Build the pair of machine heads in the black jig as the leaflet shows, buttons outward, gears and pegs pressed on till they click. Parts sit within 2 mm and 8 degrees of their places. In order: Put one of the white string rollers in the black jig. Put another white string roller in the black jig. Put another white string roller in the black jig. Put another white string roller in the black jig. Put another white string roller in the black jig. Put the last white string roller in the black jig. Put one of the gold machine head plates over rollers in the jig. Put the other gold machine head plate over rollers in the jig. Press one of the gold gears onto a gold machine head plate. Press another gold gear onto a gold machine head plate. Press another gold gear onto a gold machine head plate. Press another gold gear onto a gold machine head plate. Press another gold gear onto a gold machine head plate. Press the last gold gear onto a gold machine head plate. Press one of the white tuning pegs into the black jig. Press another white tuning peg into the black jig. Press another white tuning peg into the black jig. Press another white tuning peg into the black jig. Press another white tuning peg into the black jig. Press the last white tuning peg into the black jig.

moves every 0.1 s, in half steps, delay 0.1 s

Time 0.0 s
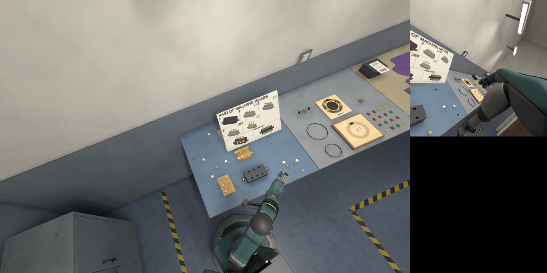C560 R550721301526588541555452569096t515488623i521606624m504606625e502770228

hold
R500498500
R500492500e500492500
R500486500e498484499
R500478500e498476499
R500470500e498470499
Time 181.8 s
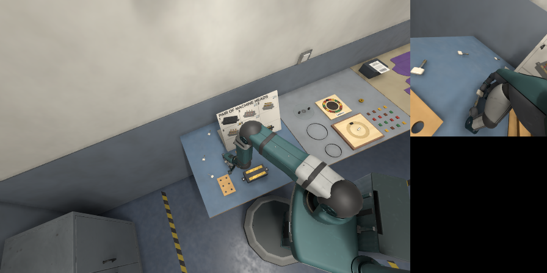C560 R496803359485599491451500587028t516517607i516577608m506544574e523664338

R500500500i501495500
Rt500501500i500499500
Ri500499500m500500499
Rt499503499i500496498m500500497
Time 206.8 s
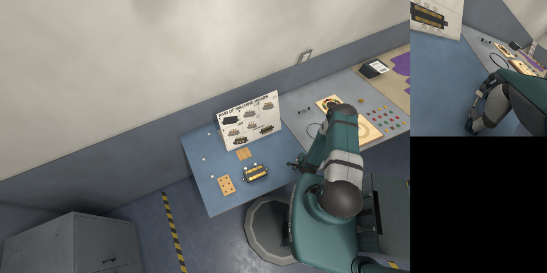C560 R607803357487599508555500584032t516514609i516580610m506543574e612668354

Rt501505499i500496499
R500500500500500500500i500495500
Rt500501500i500499500
Ri500498499m500500499
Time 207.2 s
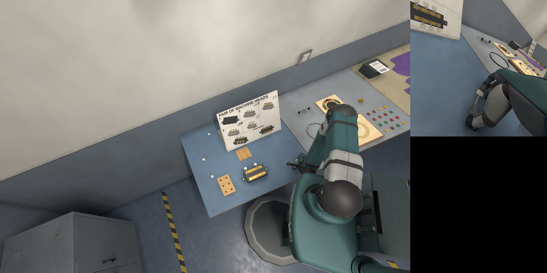C560 R607803357487599509555500583024t517520606i516574608m506543574e612669354

Rt500503499i501496498m500500497
hold
Rt500505499m500500497
Rm500500497
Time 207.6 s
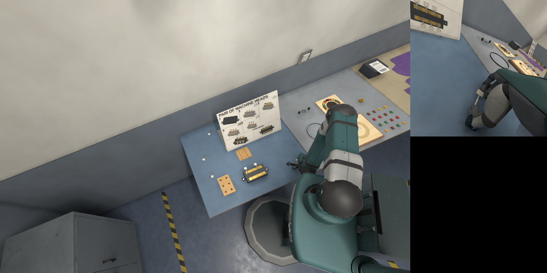C560 R607803357487599509555500583024t517519606i517574607m506544572e612669354

Rm500500497
Rm500500497
R500488500
R500468500t500504499m500500497
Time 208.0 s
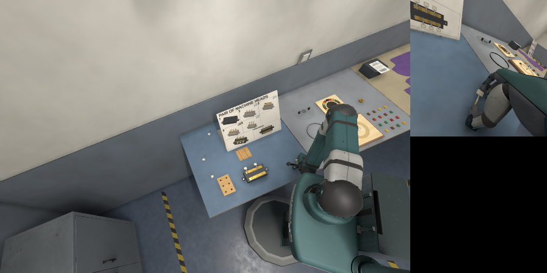C560 R607803357487599509555500583024t516520607i517574607m506544568e612669354

R494448501500498500500
R485436505500494500500m500500497
R463446509500486500500
R432472515498476499500
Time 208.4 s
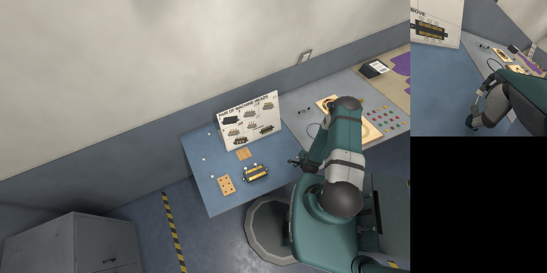C560 R604791358487599508553500585024t516520607i517574607m506544565e611659355

R412492516498468499500m500501498
R405500514498466499500
R404500508498466499500
R404500504498466499500
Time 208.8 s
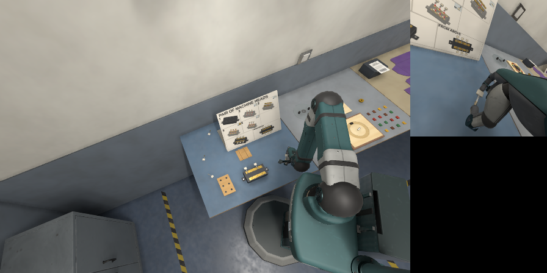C560 R584789360487599503528501596025t516520607i517574607m506545563e589654360

R403500498498466499500
R403500491498466499500
R403500484498466499500
R405500480498466499500
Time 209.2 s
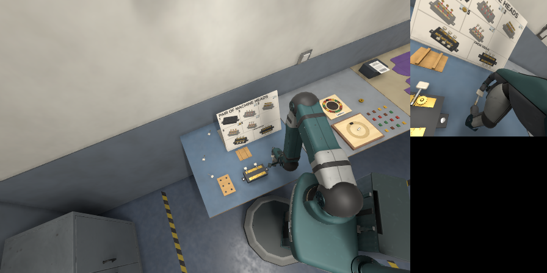C560 R566789359488599499505502600025t516520607i517574607m506545563e574654360

R407500474500466500500
R408498468500466500500
R413498464498468499500
R419500463498470499500
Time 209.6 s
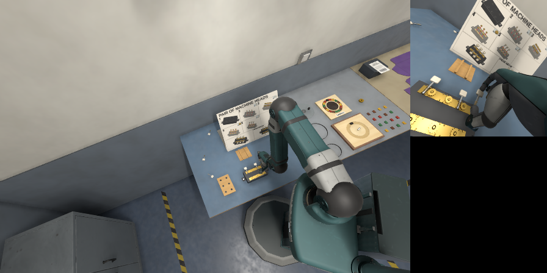C560 R547789353490599496479502598025t516520607i517574607m506545563e554653356

R436502467500474500500
R454504475500482500500
R472506484500490500500
R488508492
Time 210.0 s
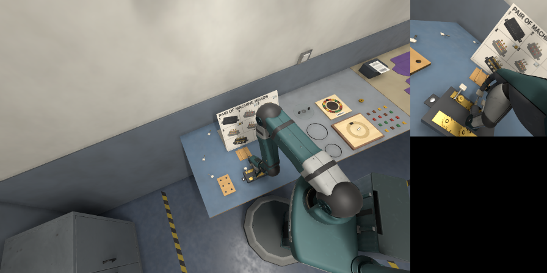C560 R534790347492600494463503593025t516520607i517574607m506545563e539654349

R495508497
hold
R499502497500500500500
R501500498
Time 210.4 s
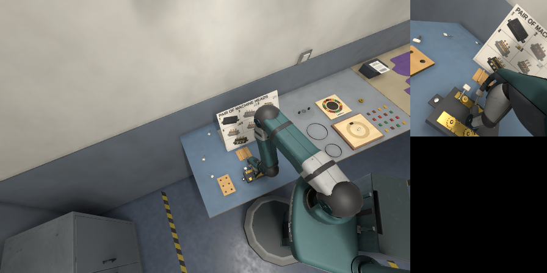C560 R534791346492599494463503593025t516520607i517574607m506545563e538655349

hold
R499502502
R500508500
R500512500498500499500
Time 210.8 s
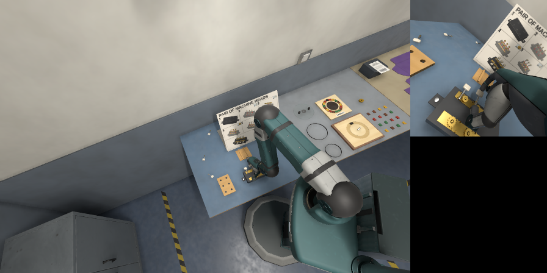C560 R534792346492599494462503593025t516520607i517574607m506545563e538656349

R500510500
R500508500
R502504501500502500500
R504504501
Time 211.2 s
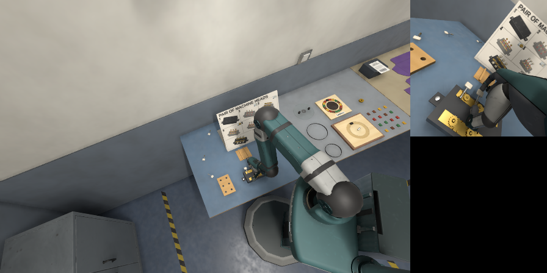C560 R534794346492599493463504593025t516520606i517574607m506545563e538657349

R506504502500502500500
hold
R504504501500502500500
hold
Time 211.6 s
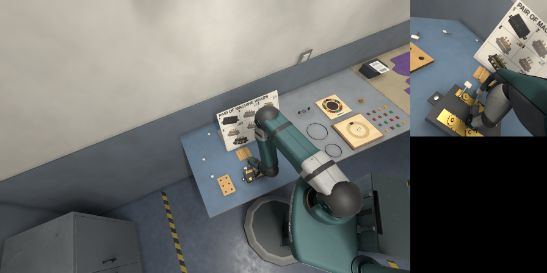C560 R535794346492599493464504593025t517520606i517574607m506545563e539657350

R498504499
R496502499500498500500
hold
hold
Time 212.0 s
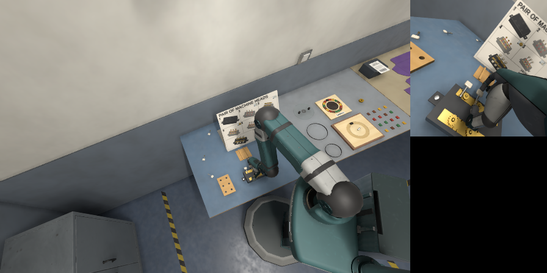C560 R534794346492599493463504593025t516520606i517574607m506545563e539657349

hold
hold
R500504500t501508498i501492499m500500502
R500508500t502514496i502486496
R500510500t502517495i502483494m500500501
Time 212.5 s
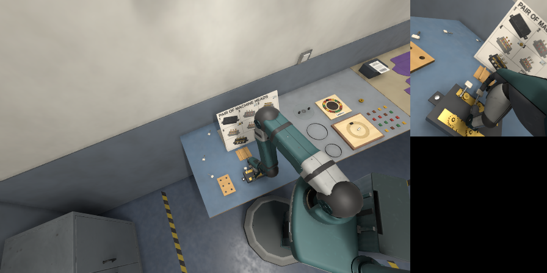C560 R534794346492599493463504593024t516520606i517574607m506545563e539657349

R499514502m500500499
R499518502i503482494
R499518502t501516496i503482493
R499518502
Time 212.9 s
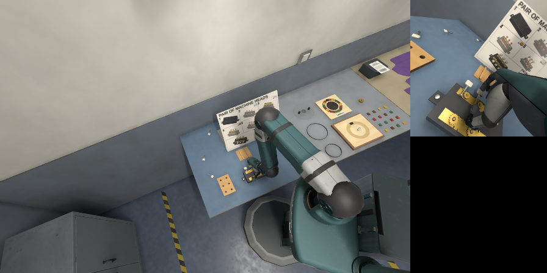C560 R534795346492599493463504593024t517521605i516575607m506545563e539658349

hold
R499518502
R499516502
R499510502
R500502500
R500494500502500501500
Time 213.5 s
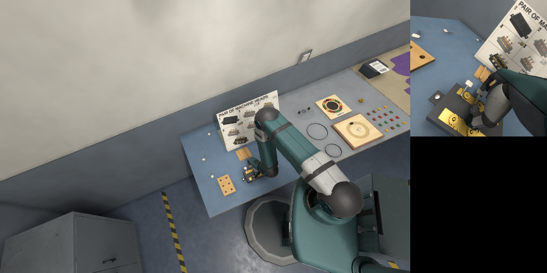C560 R534795346492599492463504593024t517521606i516575607m506545563e539658349

R500490500
R501492498
R501496498
hold
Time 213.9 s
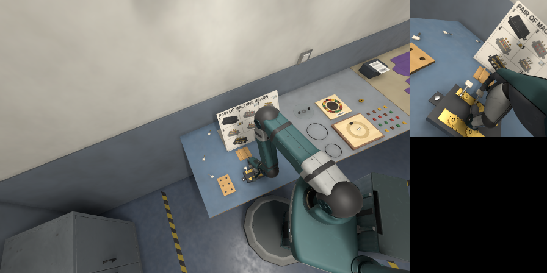C560 R534793346492599493463503593024t517520607i516574607m506545563e539657349

hold
hold
R500504500
R500508500t501513496i502487496
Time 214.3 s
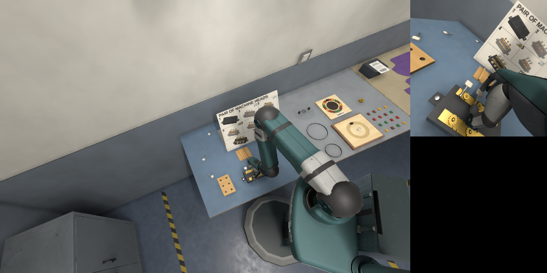C560 R534794346492599493463503593024t517520607i516574607m506545563e539657349

R500508500t500505499i501495499
Rt500499500i500501500
Rt498497500i499503500
Rt499495501i499505502
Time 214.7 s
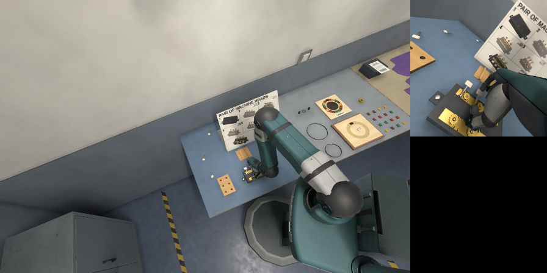C560 R534794346492599493463503593025t517520607i516575607m506545563e539658349

Rt499494502i499506503m500499505
Rt500496501i499503502m500500506
Rt500499501i500501500m500500506
Ri500499499m500500506
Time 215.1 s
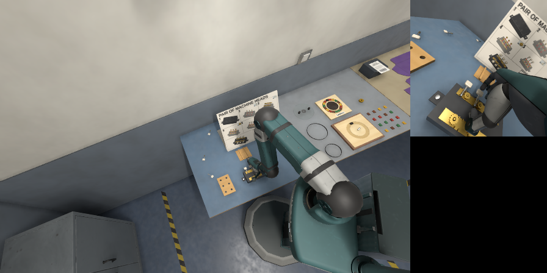C560 R534795346492599493463503593033t515514608i515580610m506544568e539658349

Rm500499505
hold
Rm500500502
hold
R500496500
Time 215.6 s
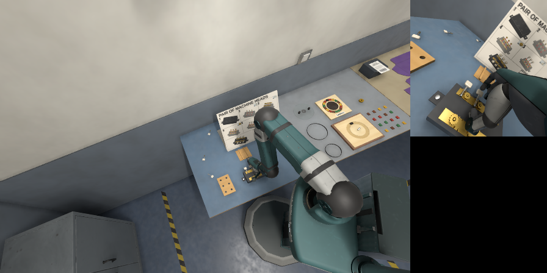C560 R534795346492599493463503593032t515514609i515579609m506543574e539658349

R500478500
R496460502t500497504i500505507
R476458515499494497500t500493512i499512516
R450464529499486494500t498489515
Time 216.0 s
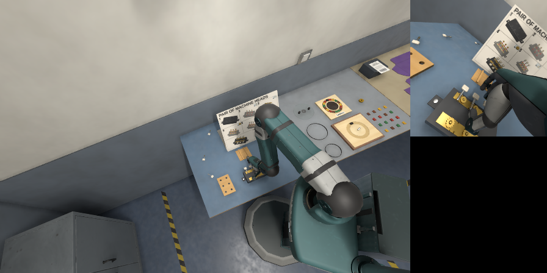C560 R532788348492599493462504592039t516511614i515586618m506544574e538650348

R428478541499480494500t500492510i500506507
R415492545499480494500t501495505
R409496543499478494500t503498501
R406498536499478494500
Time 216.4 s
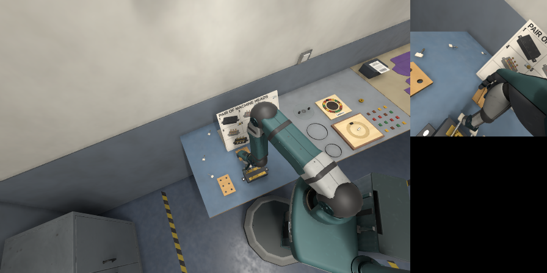C560 R518785356498600492450506586050t516503624i515592625m506544574e533644344

R404498533501478496500t499499500
R404496530501480496500
R404496525501480496500
R402498521501480496500
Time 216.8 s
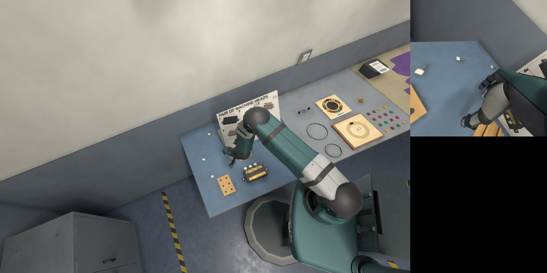C560 R497785363503600492437509577051t515502625i515592625m506544574e526643338

R401498519501480496500
R405500514501480496500
R416508507501484496500
R435520505499488497500
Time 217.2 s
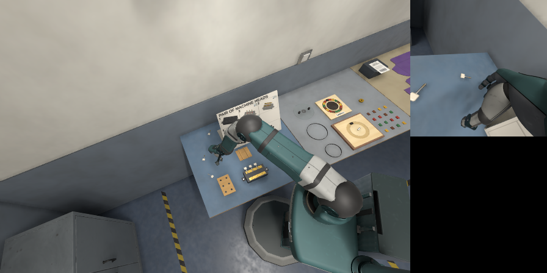C560 R474785367510599493426512566051t515502625i515592625m506544574e518648332

R460526502
R481526500502496501500
R494520498
R498514499
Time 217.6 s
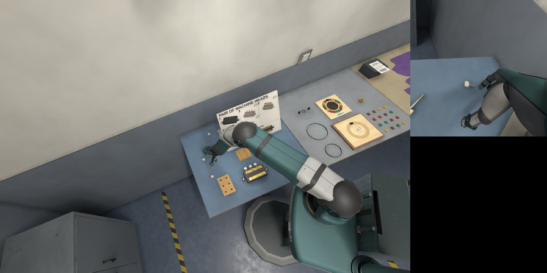C560 R469791367511599493423512563051t515502625i515592625m506544574e516655331

hold
hold
hold
R503518499
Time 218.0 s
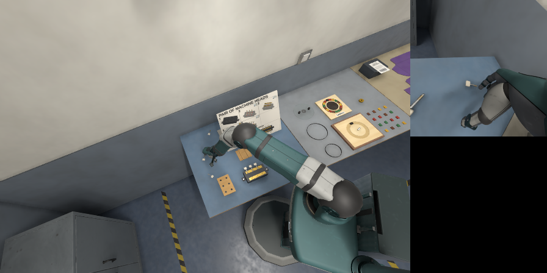C560 R469791367510599494423512563051t515502625i515592625m506544574e516656331

R502534501
R493530503
R482516505500498500500
R474506507
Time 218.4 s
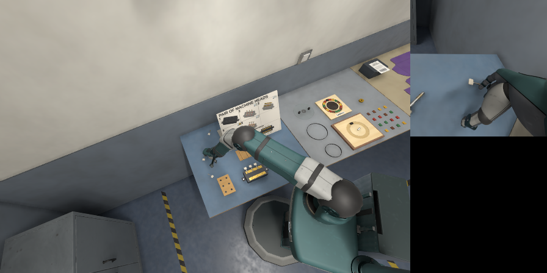C560 R468797368510599493423512563051t515502625i515592625m506544574e516661331

R471502507500498500500
R470500502500496500500
R472500496
R480500494500498500500
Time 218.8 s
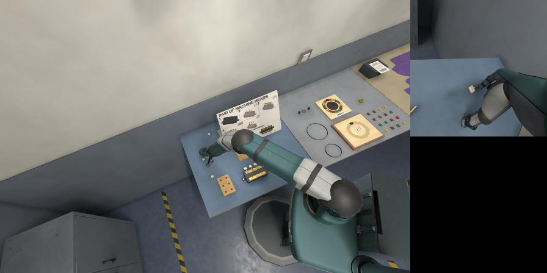C560 R461797369511599494422512561051t515502625i515592625m506544574e515665329

R489500495500498500500
R494498498
hold
R498500499
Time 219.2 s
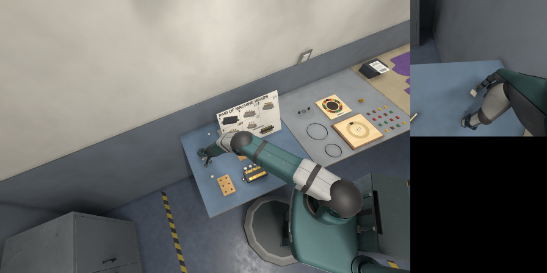C560 R459797368511599493421513560051t515502625i515592625m506544574e514666328

hold
hold
hold
R501484503502500501500t500502499i500496497
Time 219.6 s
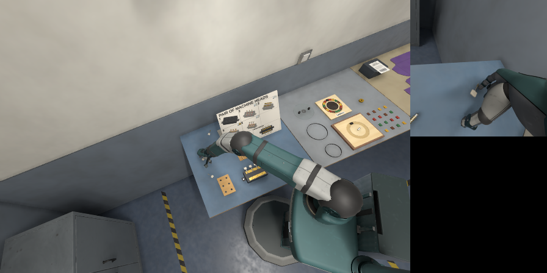C560 R459798368511599493421513560051t515502625i515592625m506544574e514666328

R497474505503498502500t500507495i500493493
R483490508508494506500t500511487i500494493
R471512512513492509500t500505492i500496492
R472518510512492508500t500502494i501496493
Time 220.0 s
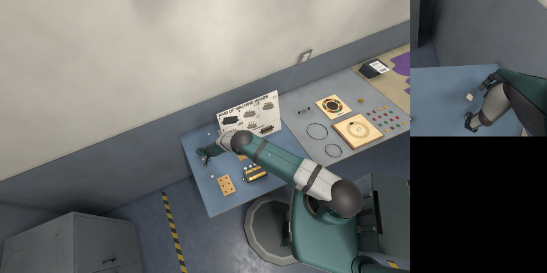C560 R455796370507600500419506558037t515512615i515584617m506544574e514667328

R481514507508494506500t500501497i501498499
R488508504507496504500t500507497i501494500m500500498
R493504503t500502499i500499500m501500500
R497504501t500504500i500494497m500500498
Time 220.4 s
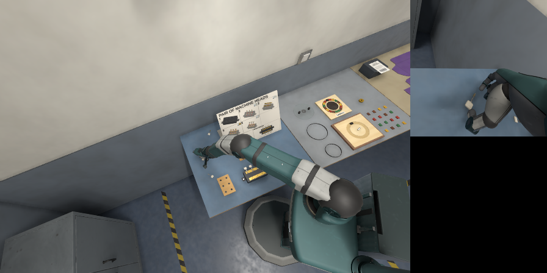C560 R452798371504600505417501555031t515515612i516579614m506544573e514671327

Rt500507500i500492497m500500497
Rt501509499i501491497
Rt500496499i500505500m500500502
R500500500t500497498i500504498m500500502
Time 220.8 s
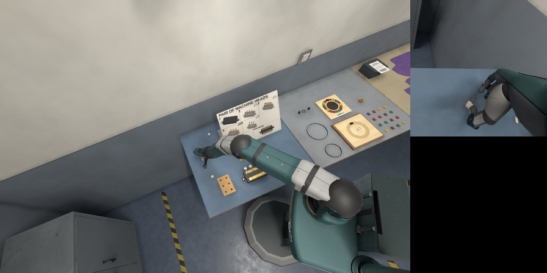C560 R452798371504600505417501555021t516522612i516571611m506544571e514671327

R500506500498504503500t499492498i499508499m500500503
R500514500497508505500
R500518500t500497499
R500520500
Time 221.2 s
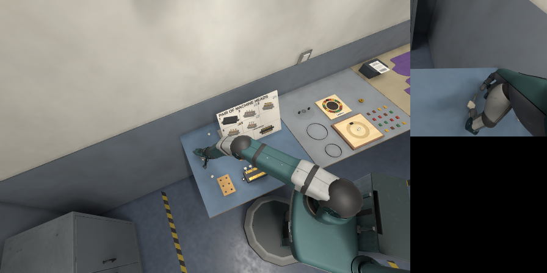C560 R452801371502600503419500558033t515514610i515580610m506543574e514674327

R500516500
R500510500
R502506501
hold
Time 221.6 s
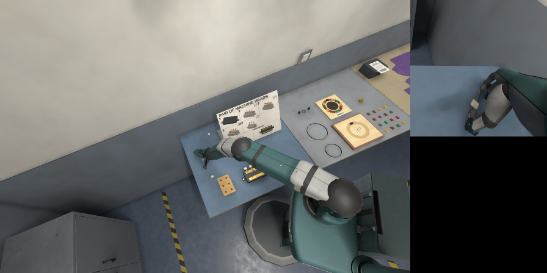C560 R452803371502600503419500558033t515513609i515580610m506544574e515676327

hold
R500504500t501504497i501495497
hold
Rt501505497
Rt500505499i500495500
